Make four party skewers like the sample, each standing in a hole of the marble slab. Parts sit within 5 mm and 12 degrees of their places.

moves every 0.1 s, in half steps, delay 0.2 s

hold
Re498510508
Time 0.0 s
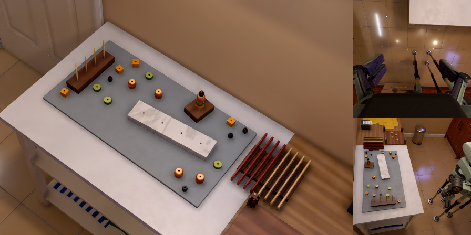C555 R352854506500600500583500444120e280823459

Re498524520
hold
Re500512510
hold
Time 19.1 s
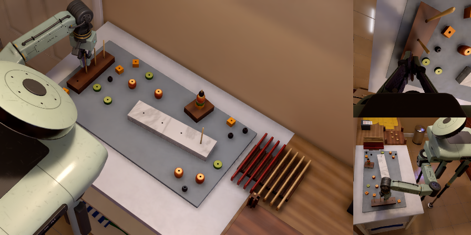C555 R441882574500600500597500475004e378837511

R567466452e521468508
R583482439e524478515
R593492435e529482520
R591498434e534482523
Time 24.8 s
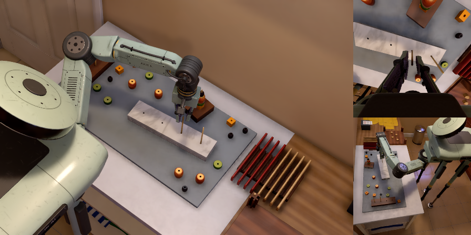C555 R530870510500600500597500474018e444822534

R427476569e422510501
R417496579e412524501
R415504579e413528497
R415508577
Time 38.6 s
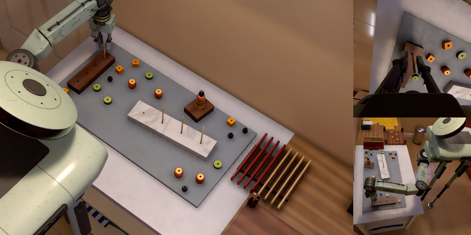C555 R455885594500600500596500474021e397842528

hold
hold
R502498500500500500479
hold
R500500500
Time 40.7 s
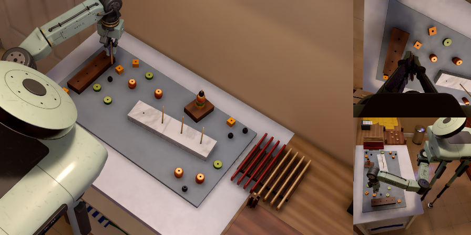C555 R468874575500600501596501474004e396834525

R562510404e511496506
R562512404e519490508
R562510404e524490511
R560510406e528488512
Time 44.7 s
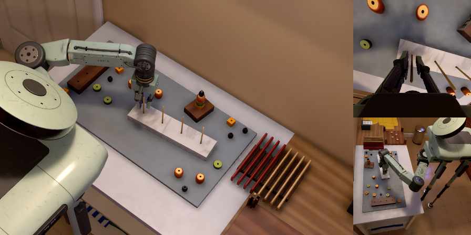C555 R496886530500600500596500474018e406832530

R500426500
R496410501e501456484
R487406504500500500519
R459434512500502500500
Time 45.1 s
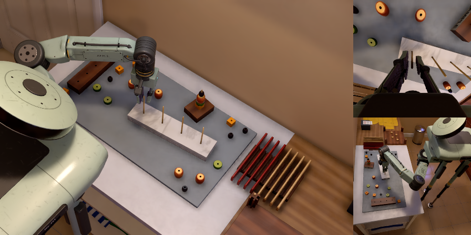C555 R496874530500600500596500474018e407826528

R424486526500506500500
R400524531498510500500e416548471
R398540531498510502500e408528451
R402548529500508502500e414518442
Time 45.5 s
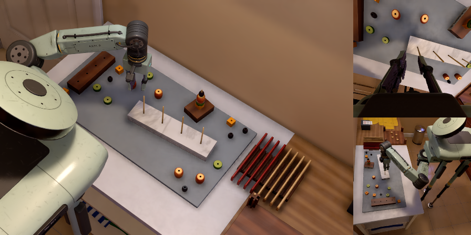C555 R484864533501600500596499471037e395829522

R402550529502508502500e420526441
R402550529500508500500e427518435
R404552530500508500500e434520434
R405550528500508502500e442538444
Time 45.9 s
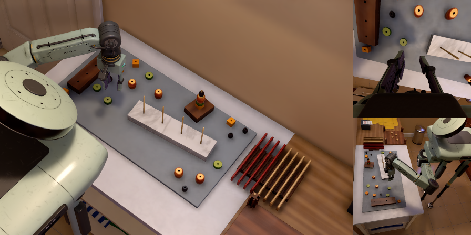C555 R463874539500600500593500464037e378833509

R405552528500510502500e449548449
R406550530502508500500e455524440
R404550530502508500500e460508435
R409544527502508502500e470512447
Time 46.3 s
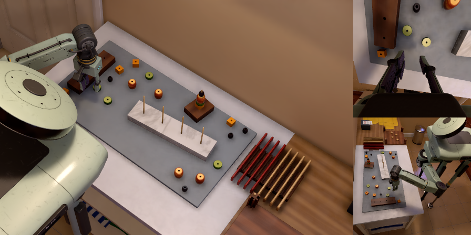C555 R442885545501600499591499458037e366841496

R422538523500506502500e475524460
R444526517500504500500e485520475
R465514511
R483506505502502502500
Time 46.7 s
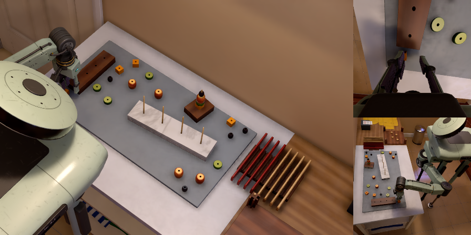C555 R424894551501600499589499454037e361845487

hold
hold
R500502500
R498520500500502500500
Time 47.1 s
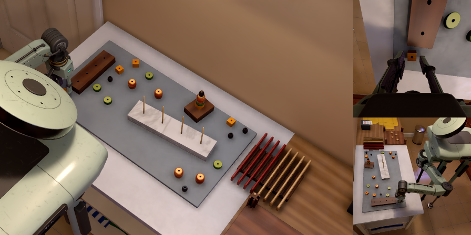C555 R421896552500600500588500452037e360845486

R496536501500504500500
R498534502
R500522500
R500510498
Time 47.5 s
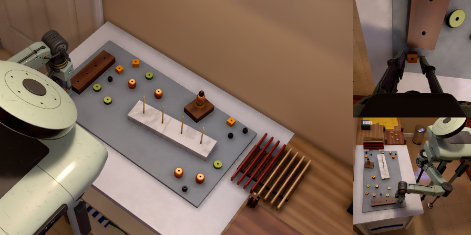C555 R420901552500600500587500451037e360849485

hold
hold
hold
R502500500
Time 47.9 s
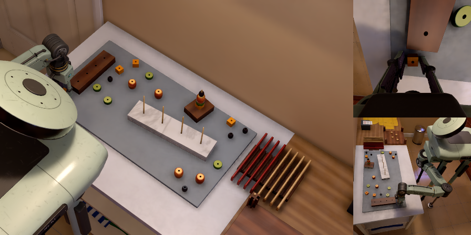C555 R420903551500600500587500451037e359850485

R504500501500500500484
hold
hold
hold
hold
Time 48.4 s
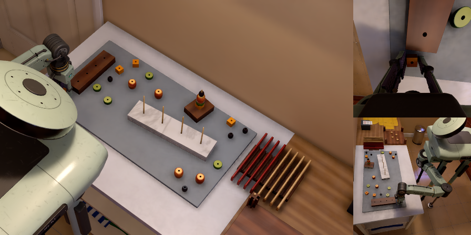C555 R421903552500600500587500451024e360850486

hold
R500498500500500500497
R500486500
R502472498
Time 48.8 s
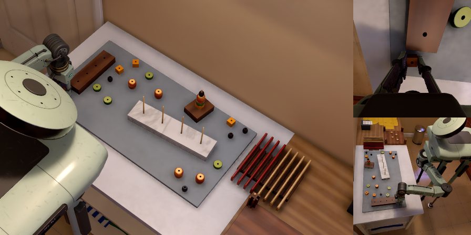C555 R421903552500600500587500451023e360850486

R513450496e507468505
R528434491
R552430484500502500500
R574434478
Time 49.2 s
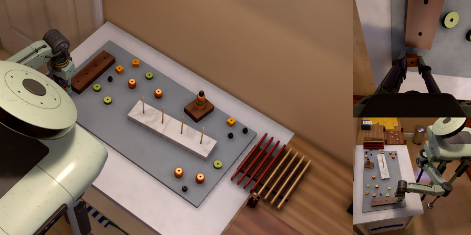C555 R424893551500600500587500451023e361844487

R587442474e534454544
R591446473e540450545
R595450472e546452548
R595454472e549454549
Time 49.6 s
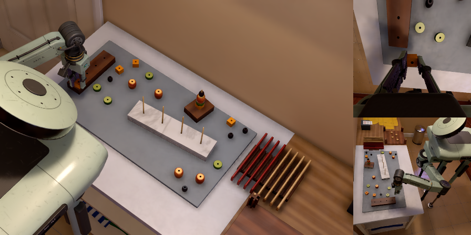C555 R441879546500600500587501450023e368834496

R598456471e557454550
R598462471e560456547
R599466473498502498500e566464550
R602466471e573488563
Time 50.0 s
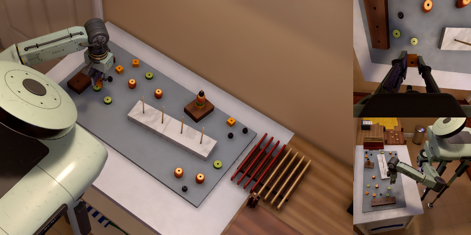C555 R462870539499600500587501450023e380824506

R600472469e577494562
R600476469
R591480473e582494549
R574488478500502498500e569508544
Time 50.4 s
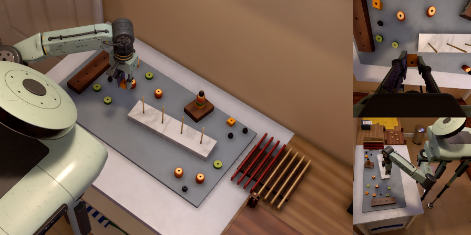C555 R484864533500600500586500449023e397819519

R552496486
R530498492
R513500496
R504500499
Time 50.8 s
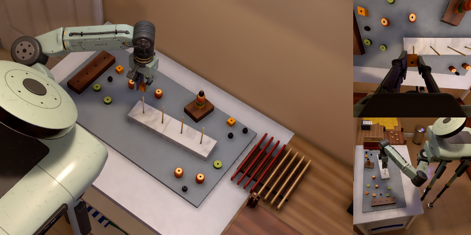C555 R496862530500600500586500449023e408820525

hold
hold
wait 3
R495512495
R490524490
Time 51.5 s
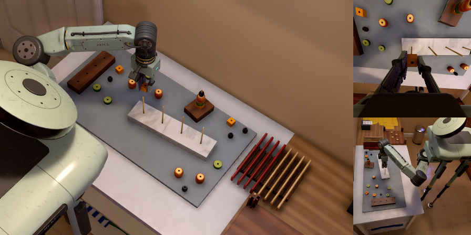C555 R497862530500600500586499449023e408820526

R490528490
R493526493
R498528498
R500532500
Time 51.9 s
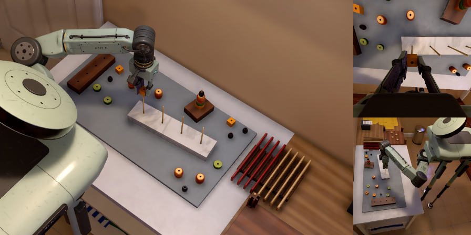C555 R495866528501600500586499449023e406822526

R500546500e497514504
R502564500e497518505
R502580500
R502584502500500500500
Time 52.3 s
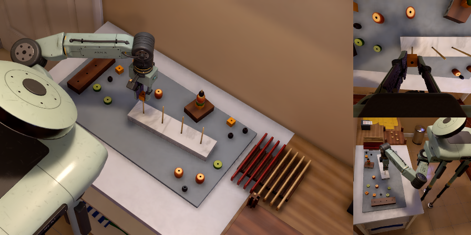C555 R495875528500600500586500449023e405826527

R502572502
R502554500
R500534500
R500516500500500500510
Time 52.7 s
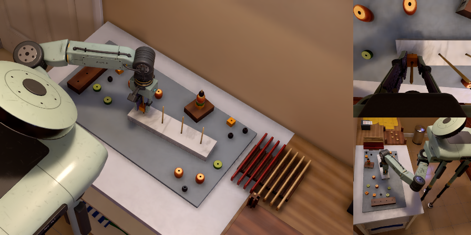C555 R496892528500600499586500449023e405833530

R500504500
hold
hold
hold
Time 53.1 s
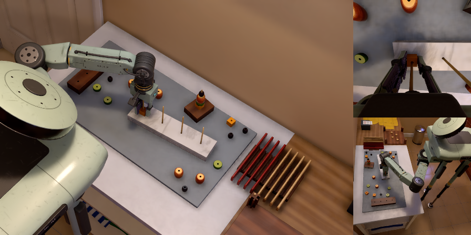C555 R496895528500600499586500449031e405834530

hold
R502484502e501486496
R504468511500502500504
R511464537500504500500
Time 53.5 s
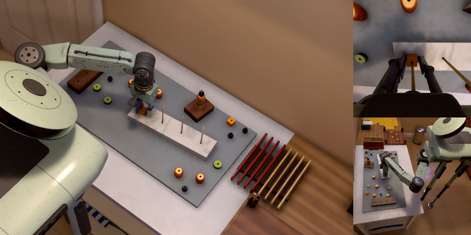C555 R496895528500600499586500449033e405833530

R517470567500506500500
R518484593500510500500e524502511
R512498602500514500500
R497506607502514500500
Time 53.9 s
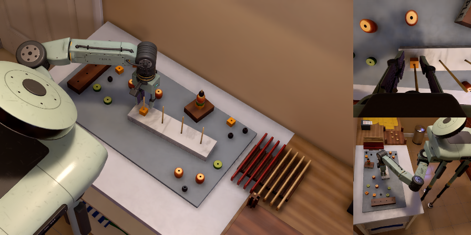C555 R498888538500600499584499446037e409832531

R480514608502514500500
R460518600502514500500e487522502
R441522590502514500500e475518495
R425522581502514500500e462520488
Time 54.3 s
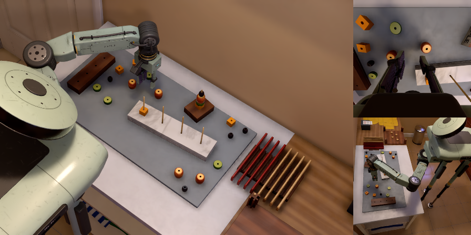C555 R496889561500600499578499437037e410837533

R417522567502514500500e456522485
R421518549502512500500e456516483
R429514537502508500500e459510482
R451510523502504500500
